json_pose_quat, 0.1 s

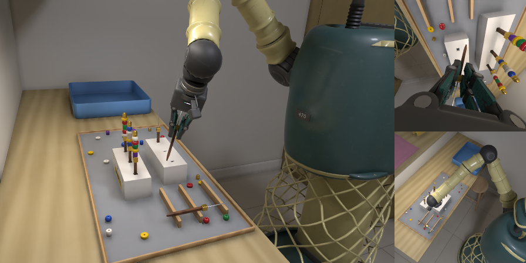R 648 -46 172, 3 -44 -90, 85 -46 26, 11. Camera 1023 678 499, -48 -79 -38, -87 50 6
{"arm": {"position": [0.648, -0.046, 0.172], "rotation": [0.206, 0.849, 0.476, -0.098], "gripper": 0.011}}

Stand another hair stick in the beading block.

{"arm": {"position": [0.648, -0.068, 0.177], "rotation": [0.233, 0.776, 0.553, -0.196], "gripper": 0.000}}
